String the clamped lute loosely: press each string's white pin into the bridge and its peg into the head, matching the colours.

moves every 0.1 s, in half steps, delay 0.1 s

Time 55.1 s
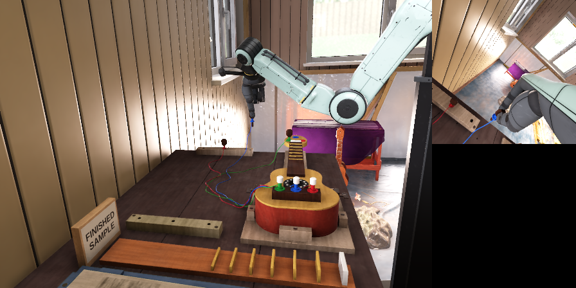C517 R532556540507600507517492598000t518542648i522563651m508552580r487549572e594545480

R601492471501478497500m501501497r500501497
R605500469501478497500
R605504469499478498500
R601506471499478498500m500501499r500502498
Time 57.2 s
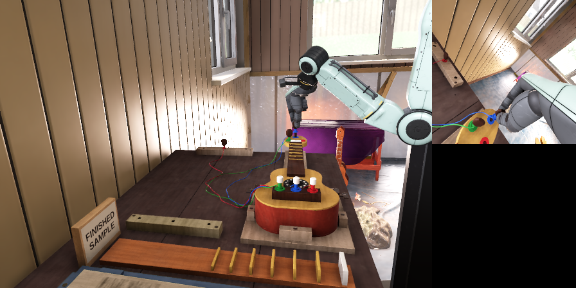C517 R568568530506599508490492599000t519542648i522563651m509554576r487552567e637559465

hold
hold
R501504497t505520493i504481492r500499501
R501510497t505525491i504476489
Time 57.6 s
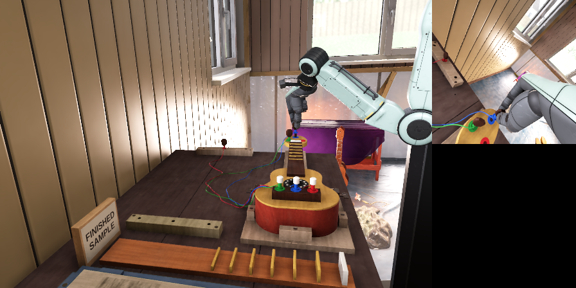C517 R568568530506599508490492599000t519542648i522563651m509554576r487552567e638559465

R502512499i503475489
R502514499t505525490i500474488
R502516499t507525491r500501499
R501516497i504475489
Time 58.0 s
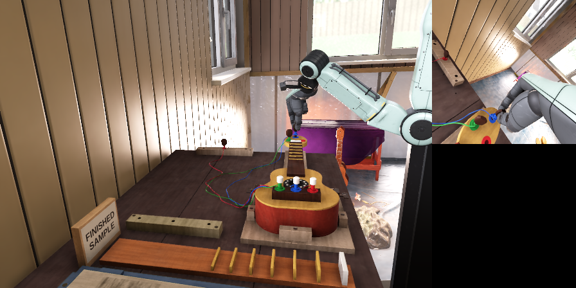C517 R568570530506599509490492599000t517543648i523563650m509554576r487551568e639559464

R502516499
R504518498
R504518498
hold
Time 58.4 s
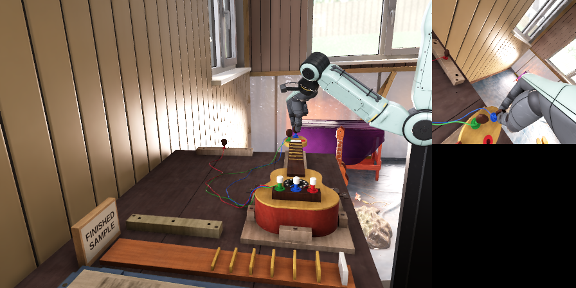C517 R569572530505599509490492599000t517543648i522563650m509554576r487552567e640559463

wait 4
Rt509525490
hold
hold
R500506500t505514496i503486495
R500502500t500501500i500499500
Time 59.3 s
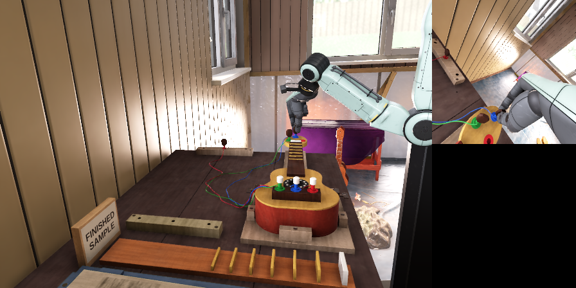C517 R569572530505599509490492599000t518543648i522563650m509554576r487552567e641559463

Rt500499500i500501500
R502502499
Rt500499500i499501500
R502500499i499503500
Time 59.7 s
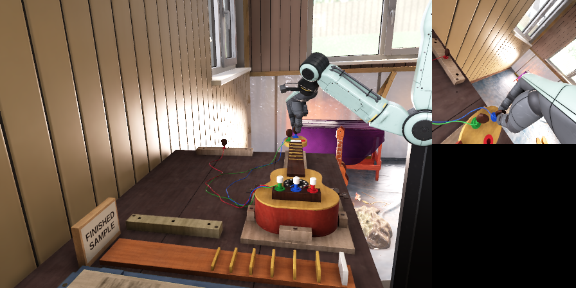C517 R569572530506599508490492599000t517540648i523563651m509554576r487552567e640559463

R502490499t501497500i499507500
R498476501t502493500i498517500m500499506r500498505
R485460505500502500500t502489500i498520497m500499507r500496508
R463454510500506500500t501493500i498512499m499499509r500497509
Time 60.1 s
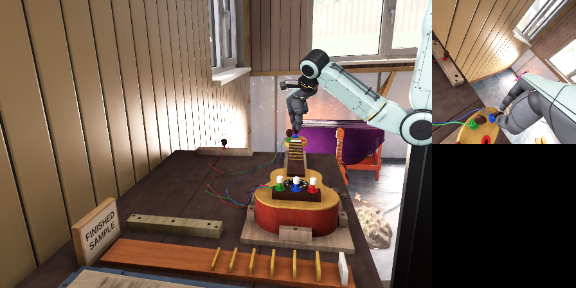C517 R568568530506599508490492599009t518535649i521573651m509553579r487551570e639559464

R433472518500510500500t501498500i500502500m499501505r500499507
R412494523500512500500t500502500m500500503r500500505
R403502523500514500500t500503500m500500503
R403502523500514500500m500500503
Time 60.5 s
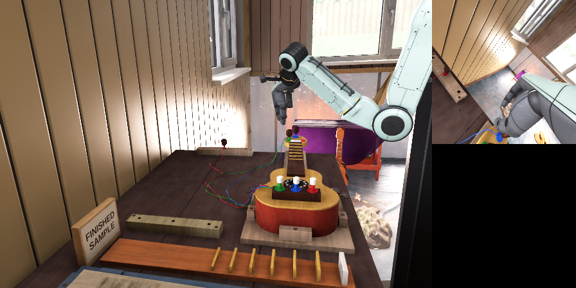C517 R553564534507599508498492600016t519532649i521580650m508553586r487548579e623557471

R403502525500514500500
R403502525501514502500m500500502
R402502525501514502500
R402504525501514502500
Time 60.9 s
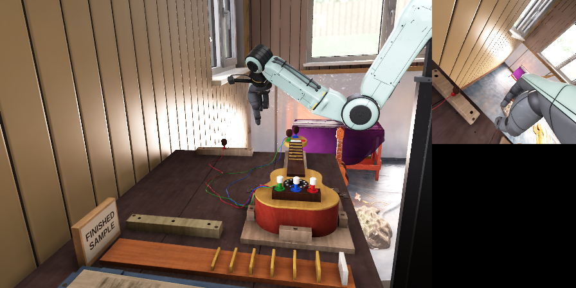C517 R532564540508599507509492599014t519533649i521579650m508553589r487548579e602549478

R407506523501514502500
R413508520501512502500
R423520520501510502500
R433536518501510502500
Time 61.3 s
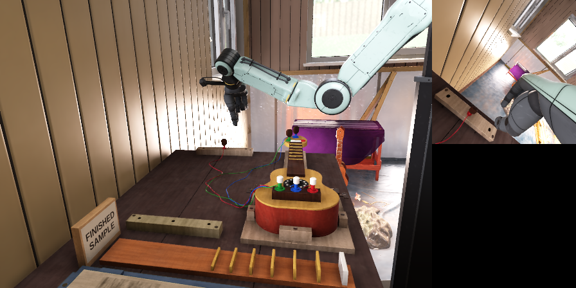C517 R512566545509599506519492598014t519533649i521579650m508553589r487548579e584538483

R450552512501508502500
R468562508
R486558504
R496542502500500504500
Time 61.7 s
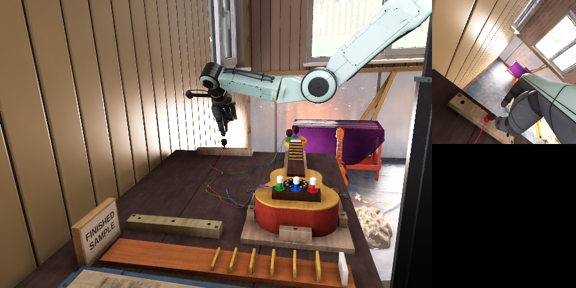C517 R502577548510599506524492597014t519533649i521579650m508553589r487548579e575529486

R502524499
R502510499
R500502500500500500500
hold
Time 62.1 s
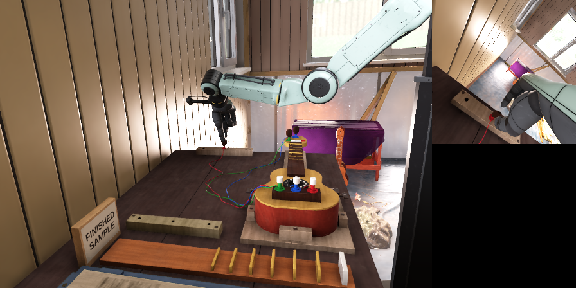C517 R502582548508599506524492597014t519533649i521579650m508553589r487548579e575530486

hold
R500502500
R500508500t500504500i500496500
R500512500t500505500i500495500
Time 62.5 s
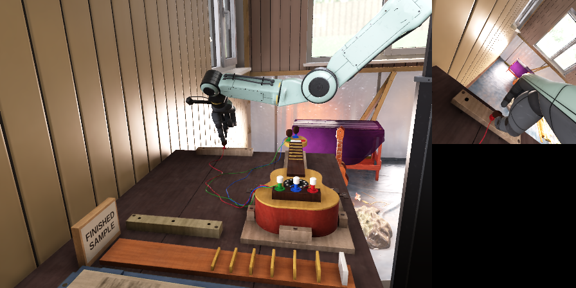C517 R502582548509599506524492597014t519533649i521579650m508553589r487548579e575530486

R501516502i500495500
R501518502t500504500i500495500
R500512500t500504500i501495500
Rt500504500i501495500
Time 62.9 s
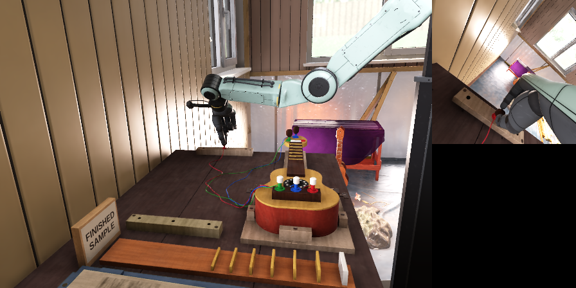C517 R502586548509599506524492597005t519539649i521573650m508553589r487548579e575530486

Rt500504500i501495500
R502500499t500504500i500495500
Rt500504500i500495500
R500500500t500501500i500498500
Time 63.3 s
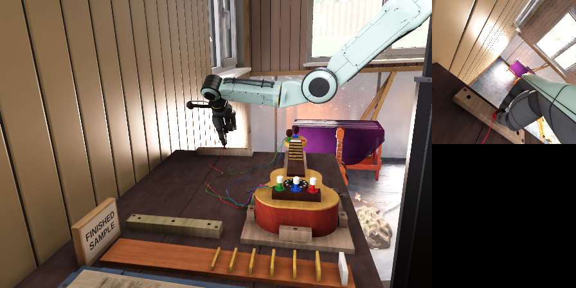C517 R502586548509599506524492597000t519543649i522567651m508553589r487548579e575530486

R500490500t500505498i501494498m500500499r500500499
R500476500t501510497i502490496m500500496r500500496
R500458500t501513495i502488495
R500444500m500500496r500500496
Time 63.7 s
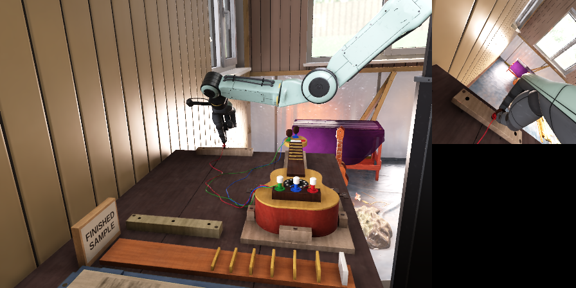C517 R502582548509599506524492597000t519543649i522566650m508553587r487548577e575530486

R504428498t502513496i502488496m500500496r500500497
R507416497m500500496r500500497
R522416490500496500500m500500496r500501497
R538424482499492498500
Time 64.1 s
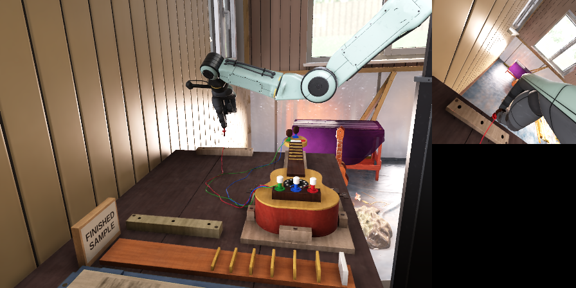C517 R503566548508600506524492597000t519544648i522566650m508553582r487549573e574529486

R557446476499490498500m500500496r500501497
R570468470500486500500
R579484466499484498500m500500497r500501497
R588494462501484497500m500501498
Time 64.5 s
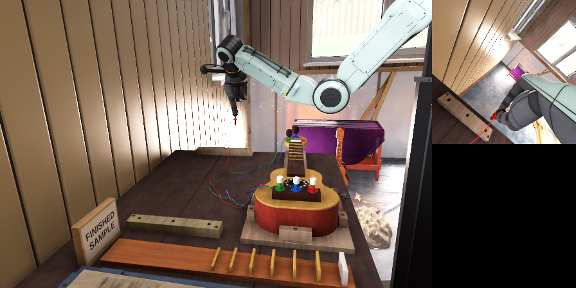C517 R516555542507600507514492599000t519544648i522566650m508553578r487550570e583537483

R594500461501484497500
R595504458499482498500r500501499
R595504458499482498500
R595504458499482498500
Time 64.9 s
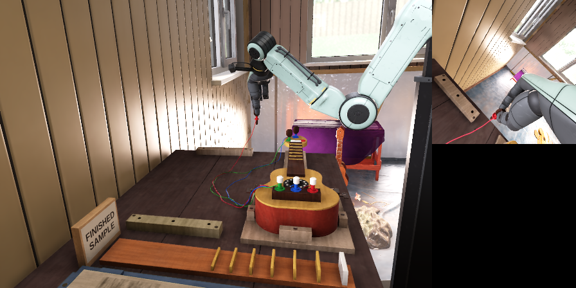C517 R536554533506599508501492600000t519544648i522566650m508554576r487551568e600549477

R595502458499482498500
R595502458499482498500
R596504460499482498500
R594506461499482498500
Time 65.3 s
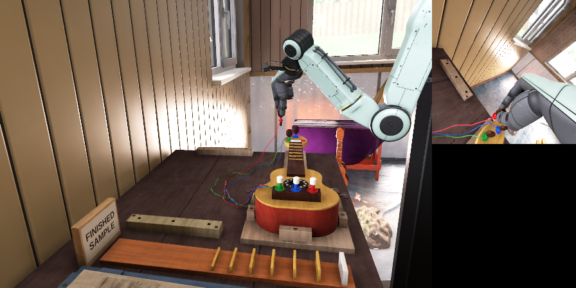C517 R556555524505599509488492599000t519544648i522566650m508554576r487551567e620556470

R581516465499484498500
R553538476499490498500
R525550488
R507544497499498498500
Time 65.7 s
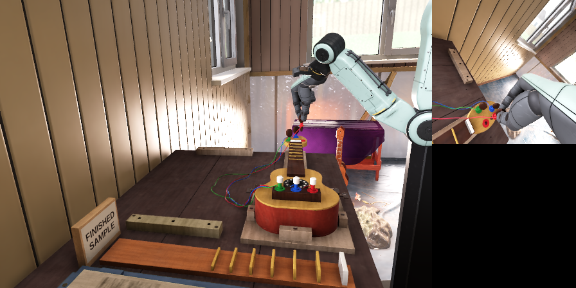C517 R571560517504599509478492597000t519544648i522566650m508554576r487551567e641559463

R500526500
R500512500
hold
R500500500
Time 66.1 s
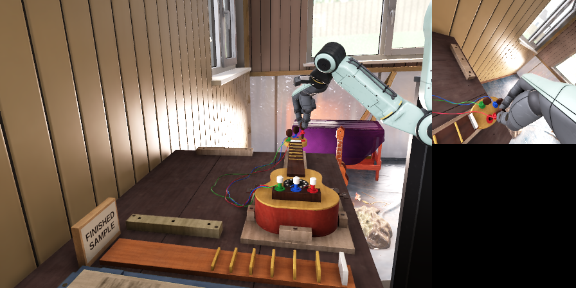C517 R571565517505599509477492597000t519544648i522566650m508554576r487551567e647559461

hold
hold
R499504503
R500510504
R502514504
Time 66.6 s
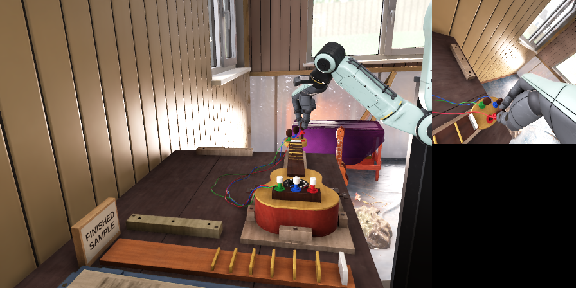C517 R571565517505599509477492597000t519544648i522566650m508554576r487551567e647559461

R501514502
R501508502
hold
hold
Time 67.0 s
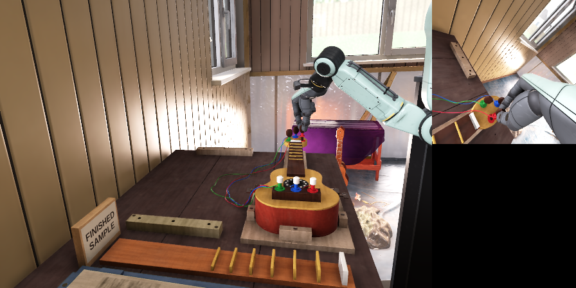C517 R571568518505599509477492597000t519544648i522566650m508554576r487551567e649559460

R500506500t504515495i503485494
R500510500t505523491i504477490
R501512497t505525491i504476489
R501514497
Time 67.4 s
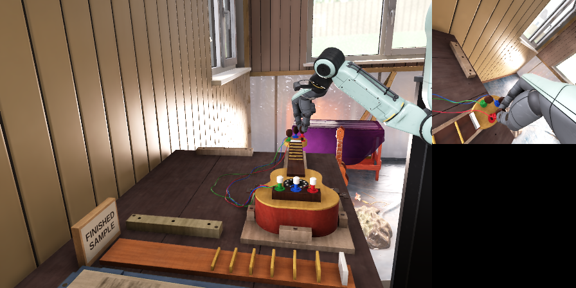C517 R571569518505599509477492597000t520545648i523565650m508554576r487551567e649559460

R499516498
R500516500
R502516499
R501518497
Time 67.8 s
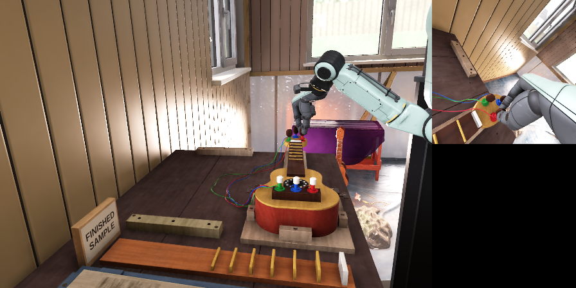C517 R571571517504599509477492597000t519545648i522565650m508554576r487551567e651558460

R499518498
hold
hold
hold
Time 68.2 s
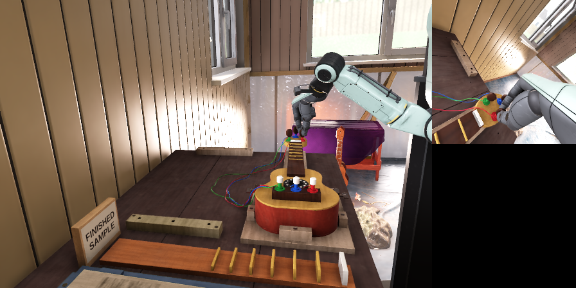C517 R571572517504599510477492597000t519545648i522565650m508554576r487551567e651558459

R502508499t502512496i502487495
R502504499t499500500i500499500
R500502500t500499500i500501500
hold
Rt501500500
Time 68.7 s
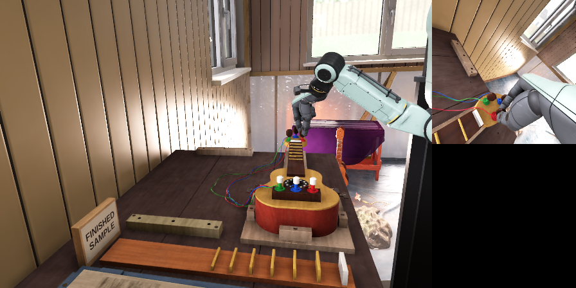C517 R571572517504599509477492597000t518544649i522567651m508554576r487551567e651559459

R503498501t501499500i500501500
R500490500t500495500i499505500m500500501r500500501
R500476500t500491499i498511499m500501504r500498506
R500454500t500489500i498513499m500498508r500499506
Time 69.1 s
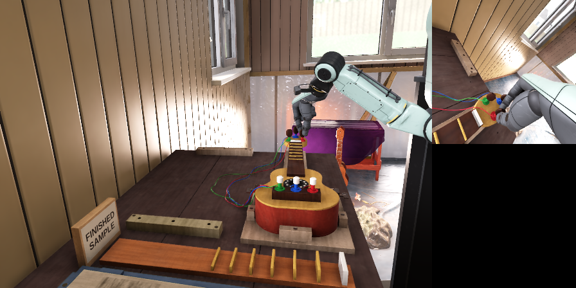C517 R572571517505599509477492597001t519542649i522569650m508554576r487551568e651559460

R500438500t501489500i499512500m500499505r500499506
R500430500t501489500i499510500m500499507r500499506
R498432501t500489500i499510500m500500506r500499506
R498450501t500493500m500499505r500499504
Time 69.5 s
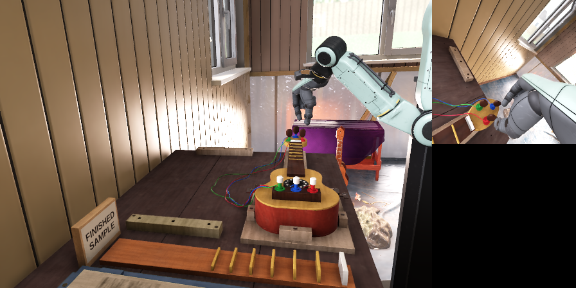C517 R572559517504599509477492597020t520529648i520583650m508553584r487549575e643559462

R500470500m500500502
R500486500m500500501
R500496500
R500500500
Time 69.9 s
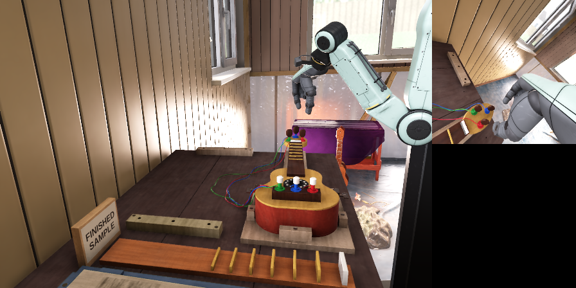C517 R572551517505599509477492597030t519522648i519591650m508552589r487549579e636559465

hold
Rr500500501
hold
hold
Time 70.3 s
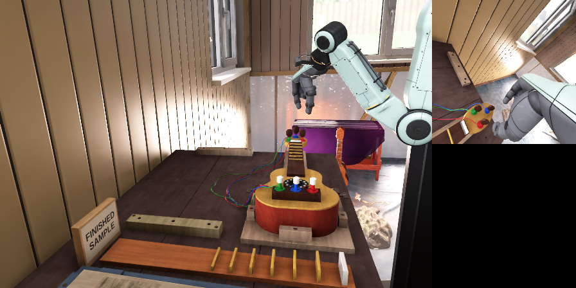C517 R572551517505599509477492597031t520522648i519591650m508552589r487548579e636559465

hold
hold
hold
hold
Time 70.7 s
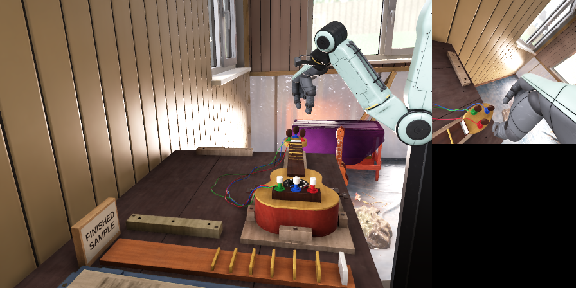C517 R572551517505599509477492597031t520522648i519591650m508552589r487549580e635559465

done
